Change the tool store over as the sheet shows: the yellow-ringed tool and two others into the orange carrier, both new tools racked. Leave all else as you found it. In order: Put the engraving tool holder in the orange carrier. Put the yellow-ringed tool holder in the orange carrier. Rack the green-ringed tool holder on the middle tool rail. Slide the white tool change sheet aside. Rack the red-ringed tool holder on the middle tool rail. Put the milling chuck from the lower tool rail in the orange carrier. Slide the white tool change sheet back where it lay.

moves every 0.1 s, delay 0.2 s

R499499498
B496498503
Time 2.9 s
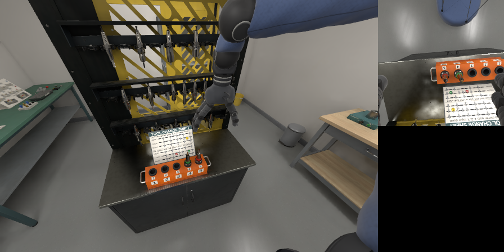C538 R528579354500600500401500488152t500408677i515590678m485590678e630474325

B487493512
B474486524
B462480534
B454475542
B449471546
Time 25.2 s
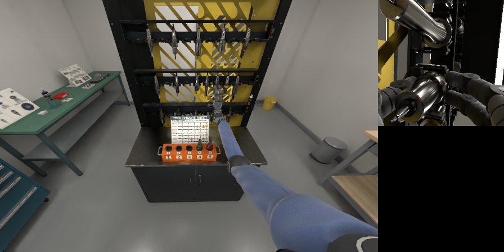C539 R553592489487405527503473404037t500455678i515514674m485516674e564641340

hold
R499485485507499500500
R499484481509499501500
R500483479509500501500m500499500
R499483477
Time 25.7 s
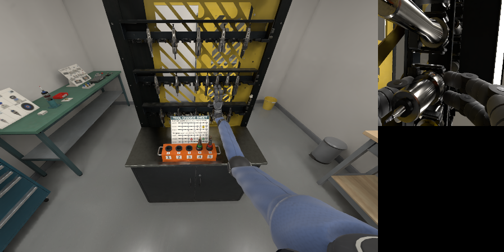C539 R553592488486404525503474403040t500450678i515512673m485513673e565642339

R500484475
R500485476t500552488
R499495494500500500500
hold
hold
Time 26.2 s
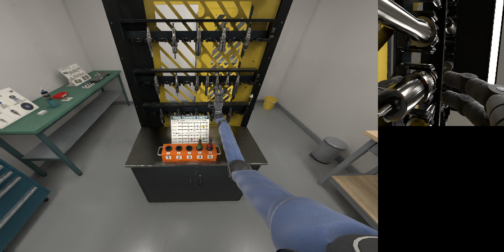C539 R554591483487404523503476403051t500438678i515511673m485513673e565646334

R498492492
hold
hold
hold
hold
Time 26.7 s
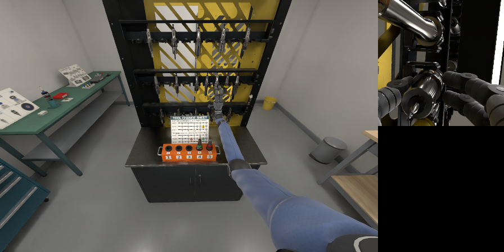C539 R554592486487404526502473404038t500452678i515511673m485513673e565645337

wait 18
R498488488
R498485487
R497482485
R497480484
hold
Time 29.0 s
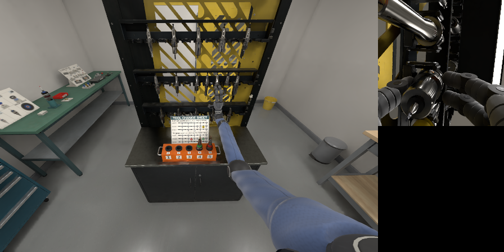C539 R554592485487405527502472404038t500451678i515511673m485513673e564646335

hold
Rt500545489
hold
R497482487
hold
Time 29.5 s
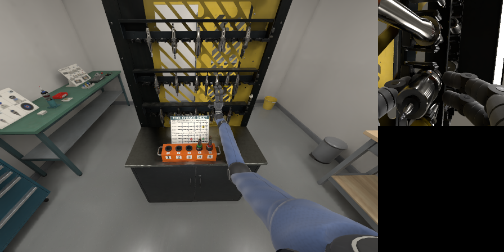C539 R554592484487405528502471404041t500448678i515511673m485513673e564648332

hold
hold
hold
hold
hold
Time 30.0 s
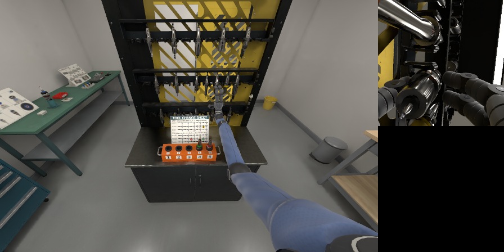C539 R553592484487405528502471404042t500448678i515511673m485513673e564649332

hold
hold
hold
hold
hold
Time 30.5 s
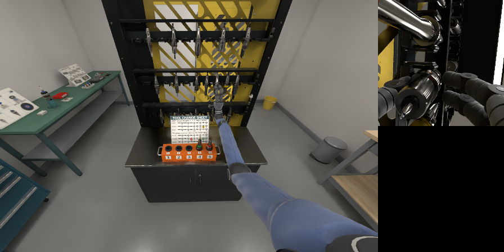C539 R553592484487405528502471404042t500448678i515511673m485513673e564649332

hold
hold
hold
hold
hold
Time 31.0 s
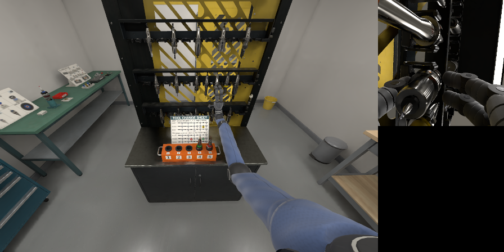C539 R553592484487405528502471404042t500448678i515511673m485513673e564649332

hold
hold
hold
hold
R497482486
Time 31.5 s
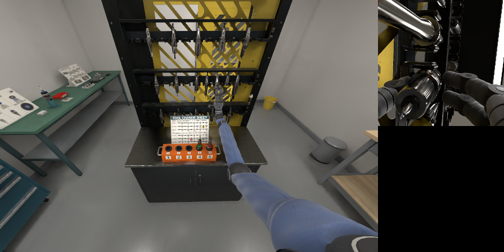C539 R553592484487405528502471404042t500448678i515511673m485513673e564649332

R497481484
R497481483
R497481483
hold
hold
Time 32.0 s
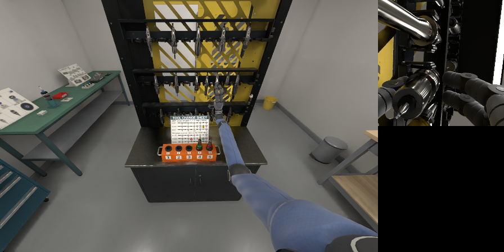C539 R553591482487405528502471404044t500445678i515511673m485513673e564650330

Rt500529491i500490496m500495498
Rt500522494i500480492m500487495
R499497505m500487495
R498499502
R498501498
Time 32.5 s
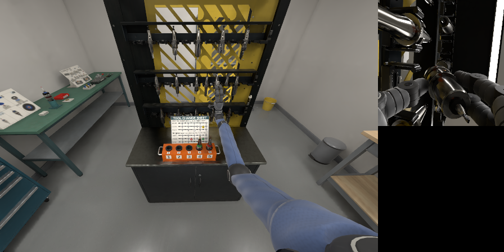C538 R554589483487404526502474404031t500470675i515526678m485521676e564650335

R498502494
R498499493
R498499489
R499499484
R499499479
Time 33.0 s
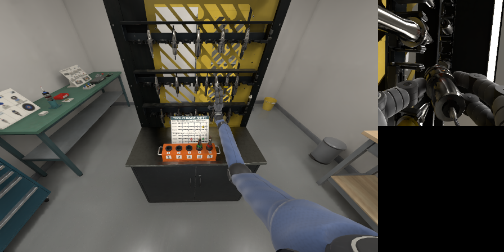C538 R553592482487404525502475403031t500469676i515525677m485519675e565649335

R499497476
R499497471
R500496470501500500500
R500495480
R499495492
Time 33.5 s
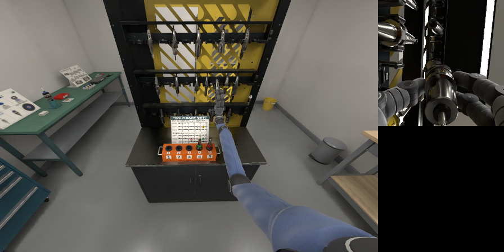C538 R553593470487404524502475403030t500469676i515525677m485519675e565659325

hold
hold
hold
hold
R498494498
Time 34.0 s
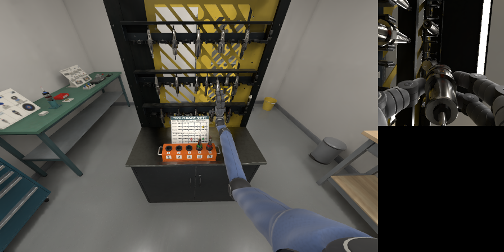C538 R554593467487404524502476403030t500470676i515525677m485519675e565662321

hold
hold
hold
R492499485494498496500
R486503472487496492500
R483506465484494490500
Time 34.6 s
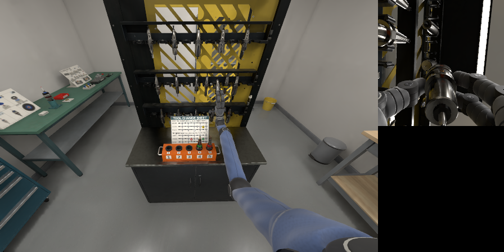C538 R553593467486404524502475403030t500469676i515525677m485519675e565662321

R482505465485493490500
R481507469485494490500t500521494i500480493
R480508472485494489500
R480508474485493489500
R480508474485492489500
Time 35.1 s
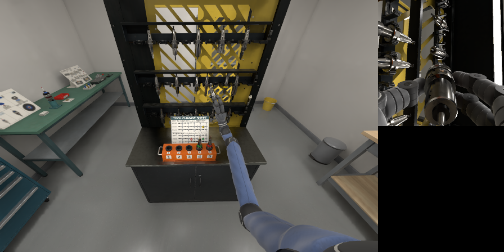C538 R544598452466419548505448415030t500469676i515525676m485519675e574677296

R479507475485492489500
R479507476486493489500e526501478
R478508477486493489500e526499483
R478508479485493490500
R477508480485493490500
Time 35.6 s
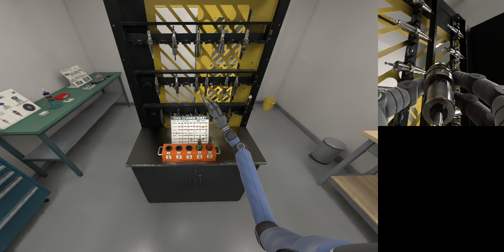C538 R533605440446443562502426433030t500468676i515524676m485518675e589681279

R478507481485493489500
R478509482485493489500
R477509484484494489500
R476509485484495489500
R477508486484495490500
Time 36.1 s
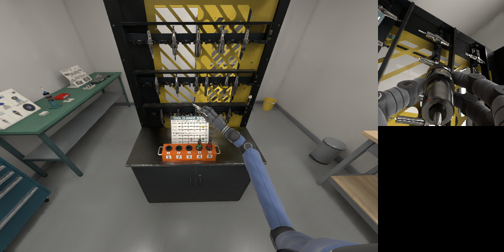C538 R521612430430474566493410456030t500468677i515524676m485517675e603678275

R477509486484495490500
R477509487484496489500
R477509488484497489500
R477509489484498489500
R478510490484499489500
